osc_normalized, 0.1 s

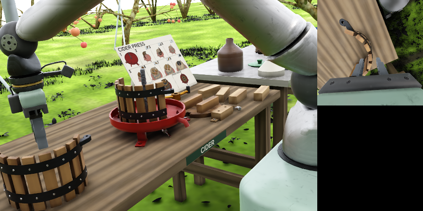R 527 362 174, 0 0 -100, -92 38 0, 36. Base. Camera -137 687 445, 64 -70 -30, -76 -64 -10

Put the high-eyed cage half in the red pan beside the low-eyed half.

[0.001, 0.001, -0.076, 0.000, 0.000, 0.000, 0.35, 0.000, 0.000, 0.000]
